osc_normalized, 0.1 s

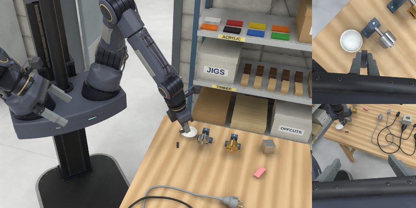R 412 -73 308, 28 68 -67, 94 -35 4, 110. L 419 355 76, 2 32 -95, 100 -7 0, 13. Camera 1224 -185 904, -71 37 -60, 45 89 0

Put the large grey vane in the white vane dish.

[0.000, 0.000, 0.000, 0.000, 0.000, 0.000, -1.00, -0.067, 0.081, -0.053, -0.002, 0.001, -0.045, 0.86]
